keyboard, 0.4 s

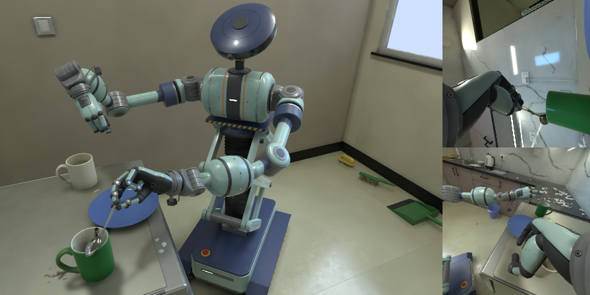R -377 431 918, 31 93 20, 39 6 -92, 11, tips 17 29 106, 17 66 108, 6 43 74, -10 40 66. L -235 437 540, -37 4 -93, 72 65 -25, 0, tips 15 -42 124, 24 -50 125, 6 -52 125, -10 -44 55. Camera 586, 0 48 88, 100 0 0

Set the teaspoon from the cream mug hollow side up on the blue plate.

L> d3 w27
